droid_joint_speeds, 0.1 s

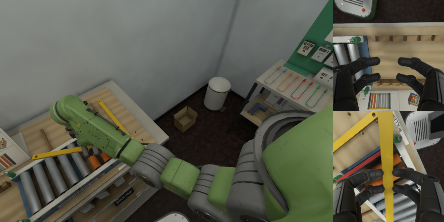R joints -35 17 48 44 126 140 -4, 506 98 1003, -1 -1 -100, -96 26 1, 15, tips 18 -16 130, 18 15 130, -18 15 130, -18 -16 130. L joints 45 -8 68 58 107 162 -15, 382 504 1029, 0 0 -100, -23 97 0, 32, tips 19 24 131, 18 -23 131, -18 -24 131, -18 24 130. Torso joints 806. Base. Head -26 52. Camera 101 -30 1646, 55 -27 -79, -44 -90 0

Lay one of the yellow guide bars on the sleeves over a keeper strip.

[-0.42, -0.03, 0.03, -0.03, 0.12, -0.16, -0.59, 1.00, 0.000, 0.000, 0.000, 0.000, 0.000, 0.000, 0.000, 0.000, 0.000, 0.000, 0.000, 0.000, 0.00, 0.00, 0.00, 0.00, 0.00, 0.00, 0.00, 0.74, 0.000, 0.000, 0.000, 0.000, 0.000, 0.000, 0.000, 0.000, 0.000, 0.000, 0.000, 0.000, 0.000, 0.000, 0.000, 0.00, 0.00, 0.00]
